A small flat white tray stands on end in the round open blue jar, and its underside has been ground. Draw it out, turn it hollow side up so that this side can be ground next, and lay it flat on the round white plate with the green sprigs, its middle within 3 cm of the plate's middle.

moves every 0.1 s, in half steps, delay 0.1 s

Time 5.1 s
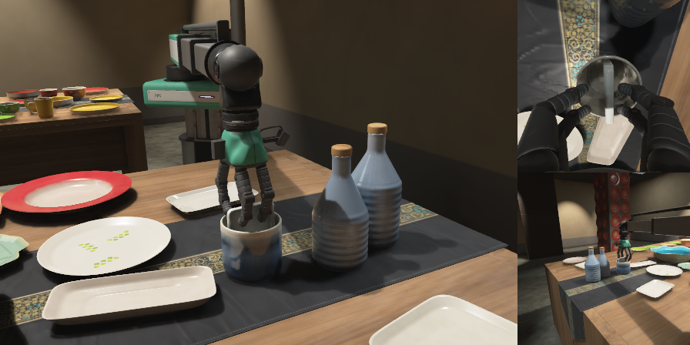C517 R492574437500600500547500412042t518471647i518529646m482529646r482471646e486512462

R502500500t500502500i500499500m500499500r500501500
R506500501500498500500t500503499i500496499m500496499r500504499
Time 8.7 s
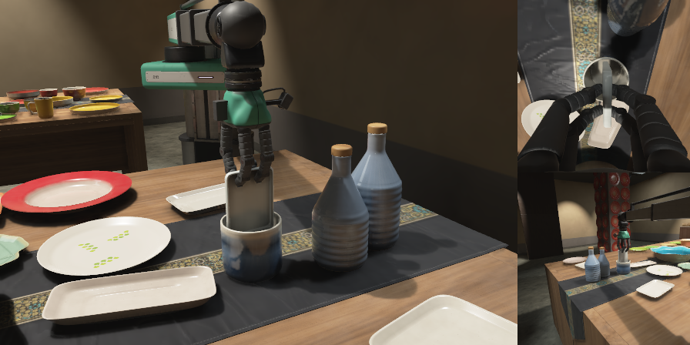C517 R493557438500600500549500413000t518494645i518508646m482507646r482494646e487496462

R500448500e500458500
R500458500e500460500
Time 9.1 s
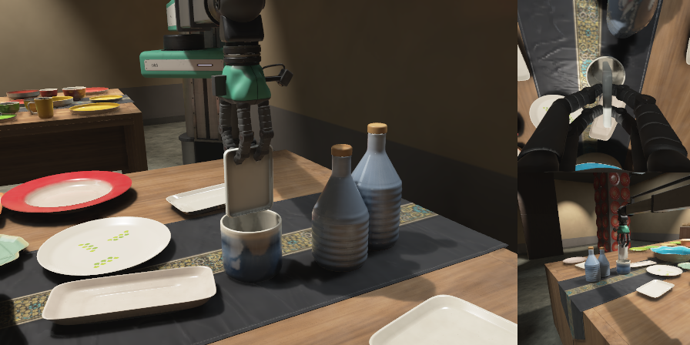C517 R493547438500600500549500413000t518494645i518508646m482507646r482494646e487487462

hold
R479502507495500497500
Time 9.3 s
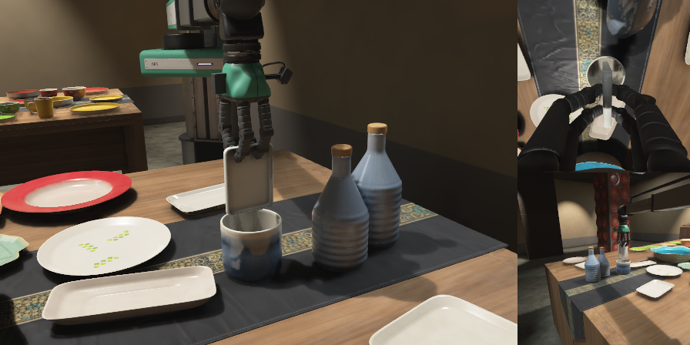C517 R493547437500600500549500413000t518494645i518508646m482507646r482494646e487486462

R454500515488500493500
R429498523483500490500
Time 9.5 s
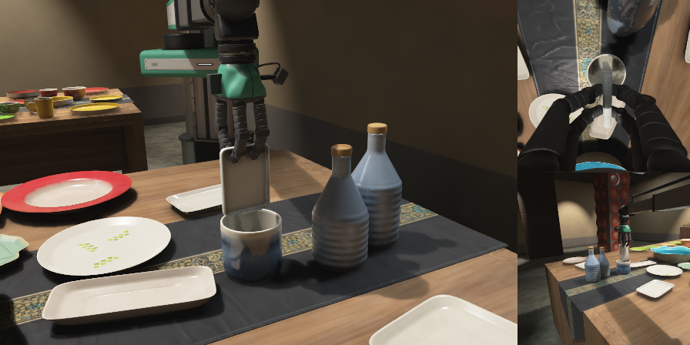C517 R490547438502600497549497413000t518494645i518508646m482507646r482494646e485486463

R414494527479500489500
R407490531476500487500
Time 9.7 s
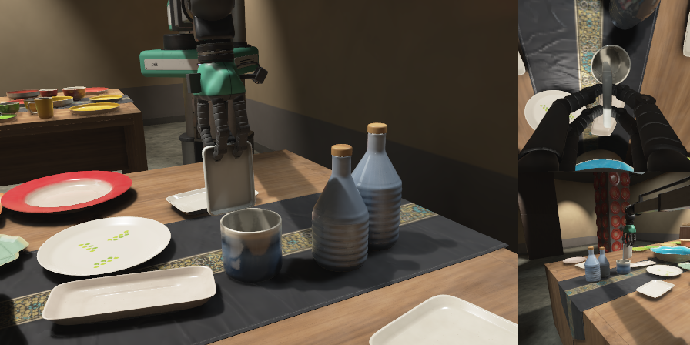C517 R482547441506599490548489413000t518494645i518508646m482507646r482494646e476486469

R401488534474500488500
R401486534474500486500
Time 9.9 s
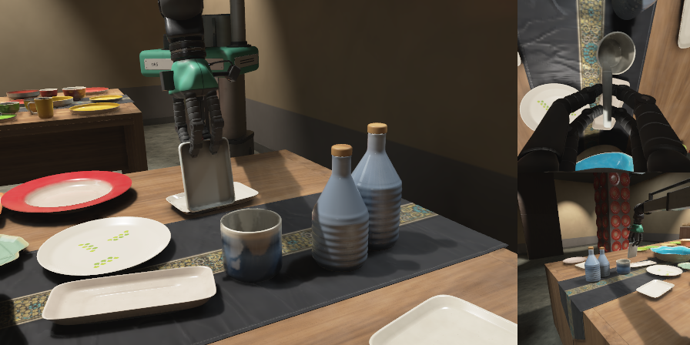C517 R471546444511598481548478415000t518494645i518508646m482507646r482494646e464486478

R401482532474500486500
R399478533476500487500
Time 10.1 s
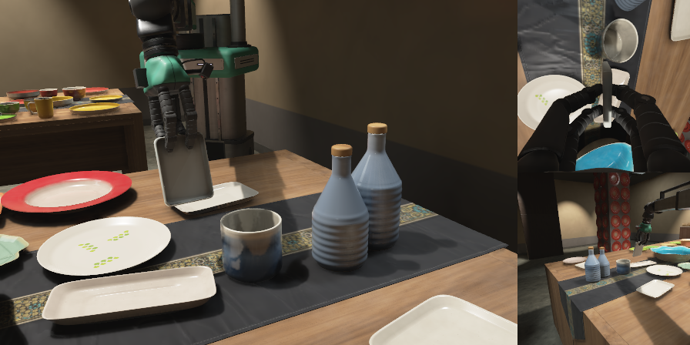C517 R460544448516594471546467418000t518494645i518508646m482507646r482494646e452486488

R401476532476500487500
R401474532474500486500
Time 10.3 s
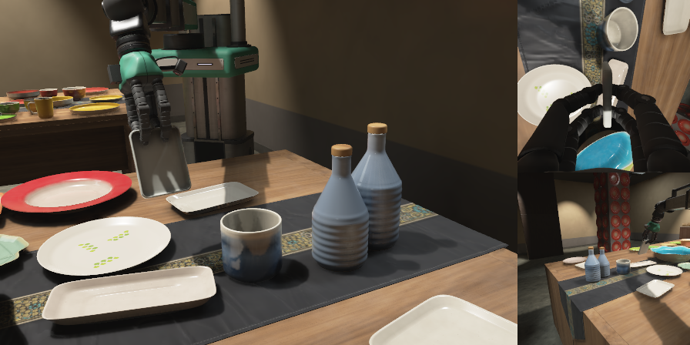C517 R449541451521590463544457421000t518494645i518508646m482507646r482494646e439486497

R403472532474500486500
R408470528476500487500
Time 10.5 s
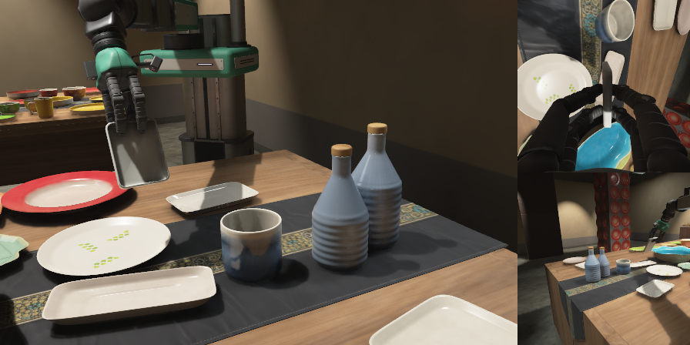C517 R438538454526585454541447426000t518494645i518508646m482507646r482494646e427486505

R420472525479500491500
R437476519484500492500
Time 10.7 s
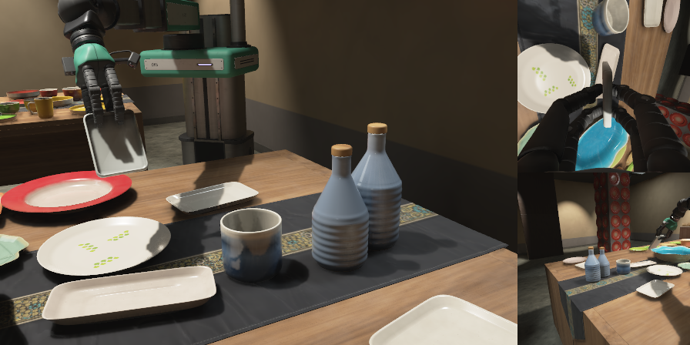C517 R428535457530579447539439431000t518494645i518508646m482507646r482494646e416486513

R454482515488500495500
R473490508493500498500
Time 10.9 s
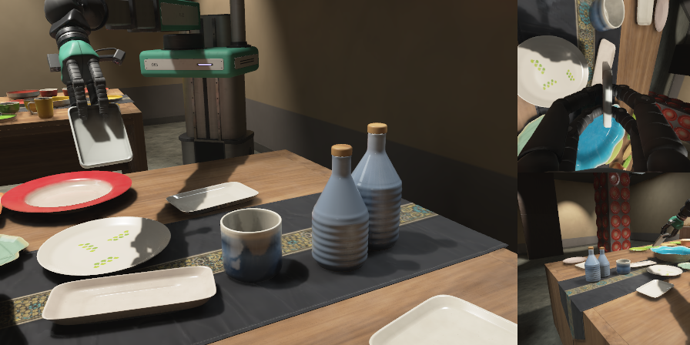C517 R422532459532575442537434435000t518494645i518508646m482507646r482494646e408486518

R489494505498500499500
R496498501
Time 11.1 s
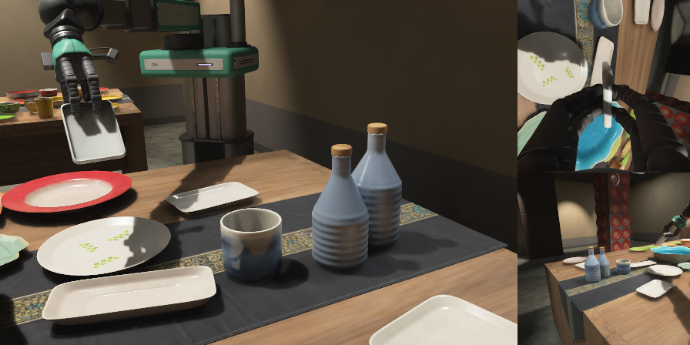C517 R420531460533574441536432436000t518494645i518508646m482507646r482494646e405486521

hold
hold
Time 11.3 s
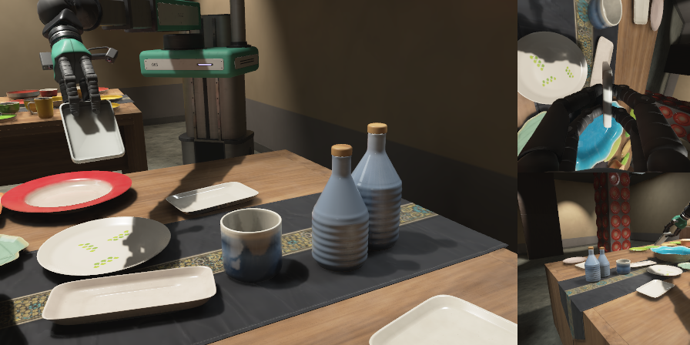C517 R420531460533573441536432436000t518494645i518508646m482507646r482494646e404486521

hold
R500502500
R500510500e500510500
R500522500e500522500
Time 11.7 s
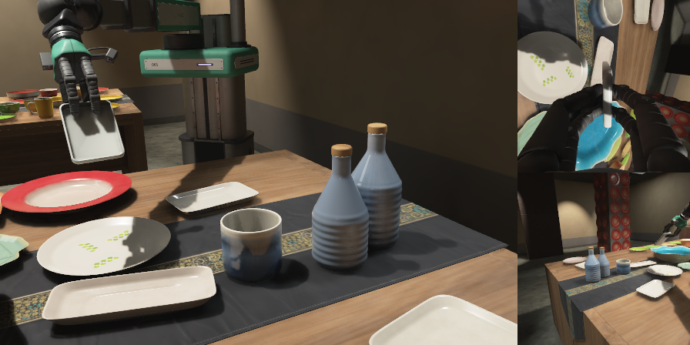C517 R420532460533574441536432436000t518494645i518508646m482507646r482494646e405486521

R500532500e500534500
R500542500e500538498
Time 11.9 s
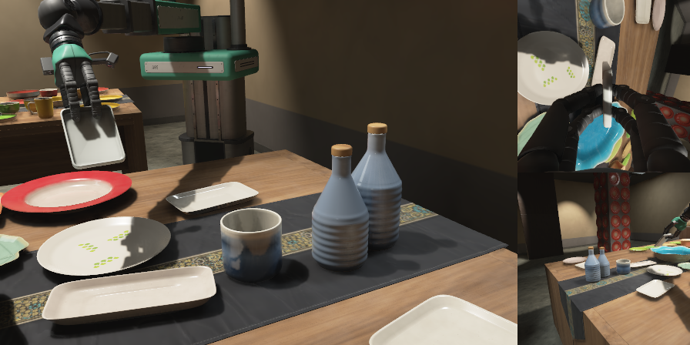C517 R420535460533574441536432436000t518494645i518508646m482507646r482494646e405488521

R500552500e501542496
R500556500e502544493
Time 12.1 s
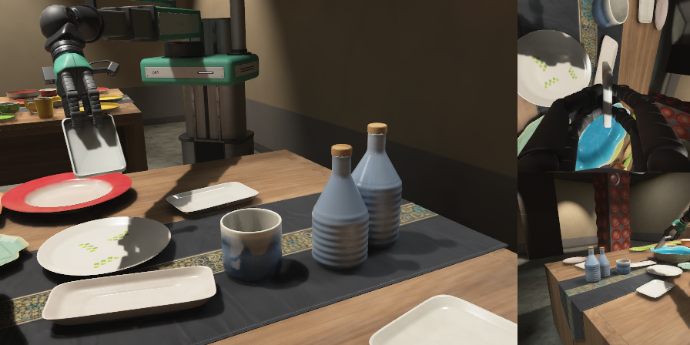C517 R420539460533574441537433436000t518494645i518508646m482507646r482494646e405493521

R500552500e501544498
R500550500e500542498
